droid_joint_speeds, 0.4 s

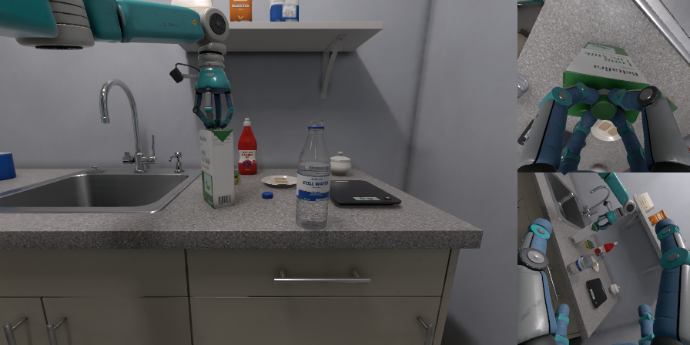R joints 37 28 -1 138 88 -67 72, 330 -72 322, 15 99 -7, 96 -13 27, 126, tips 0 -73 123, 72 0 123, 0 72 123, -72 0 123. L joints 81 84 -68 68 -81 98 133, 481 557 204, 2 0 -100, -64 77 -1, 20, tips 0 16 121, 16 0 120, 0 -17 121, -17 0 121. Torso joints 473. Camera 141 64 210, 69 69 -21, 71 -71 0

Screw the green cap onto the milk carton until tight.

[0.00, 0.00, 0.00, 0.00, 0.00, 0.00, 0.00, 0.00, 0.000, 0.000, 0.000, 0.000, 0.000, 0.000, 0.000, 0.000, 0.000, 0.000, 0.000, 0.000, -0.05, -0.01, 0.08, 0.01, -0.03, 0.01, -1.66, 0.97, 0.000, 0.000, -0.002, 0.000, 0.003, 0.003, 0.000, -0.001, 0.002, 0.003, 0.003, -0.007, -0.001]
